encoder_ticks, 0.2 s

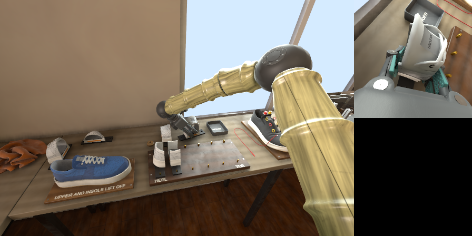R joints 118 1 47 87 -86 -81 -45, 832 9 30, 33 -56 -76, -86 -51 1, 49. Torso joints 516. Camera 139 10 565, 83 9 -55, 11 -99 0
3388,2065,2580,3039,1064,1124,1535,49,516

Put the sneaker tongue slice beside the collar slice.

3413,2079,2596,3060,1062,1117,1514,40,516
